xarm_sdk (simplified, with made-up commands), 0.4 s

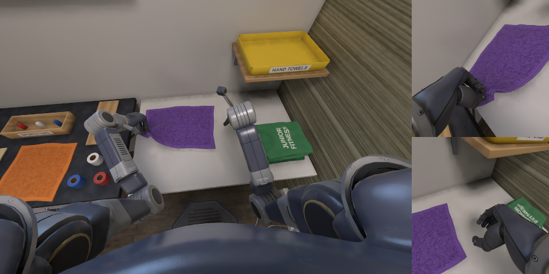R 471 -151 981, 23 32 -92, 57 -81 -14, 31, tips 15 24 124, 21 70 126, 4 70 125, -12 71 121, -28 73 109. L 514 247 903, 0 0 -100, -91 42 0, 1, tips 15 -36 125, 21 -52 126, 3 -54 126, -13 -47 121, -27 -49 110. Base. Head -6 60. Camera 100 -7 1511, 49 -5 -87, -11 -99 0
right.set_servo_cartesian([471.1, -151.2, 980.9, -171.5, -21.9, 32.1])
right.set_gripper_position(277)
right.move_thumb(14.8, 23.7, 124.2)
right.move_index(20.8, 70.1, 125.7)
right.move_middle(3.8, 69.8, 125.2)
right.move_ring(-12.1, 70.6, 121.4)
right.move_little(-27.6, 72.9, 109.4)
left.set_servo_cartesian([514.2, 247.4, 903.0, 179.8, 0.1, -115.0])
left.set_gripper_position(13)
left.move_thumb(14.5, -36.4, 124.9)
left.move_index(21.1, -52.0, 126.2)
left.move_middle(3.4, -53.7, 126.4)
left.move_ring(-12.6, -47.3, 121.4)
left.move_little(-27.2, -49.0, 109.6)
base.move(0.0, 0.0, 0.0)
head.move(-6.1, 60.0)

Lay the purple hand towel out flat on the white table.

right.set_servo_cartesian([469.2, -145.2, 977.8, -172.8, -20.1, 40.5])
right.set_gripper_position(302)
right.move_thumb(14.8, 21.7, 124.2)
right.move_index(20.8, 71.1, 125.7)
right.move_middle(3.8, 71.8, 125.2)
right.move_ring(-12.1, 71.6, 121.4)
right.move_little(-27.6, 73.9, 109.4)
left.set_servo_cartesian([511.9, 249.6, 900.5, 179.8, 0.0, -116.4])
left.set_gripper_position(0)
left.move_thumb(21.8, -84.3, 96.0)
left.move_index(18.2, -24.3, 111.2)
left.move_middle(5.1, -37.7, 118.0)
left.move_ring(-12.6, -48.0, 121.2)
left.move_little(-27.1, -49.0, 109.6)
base.move(0.0, 0.1, 0.0)
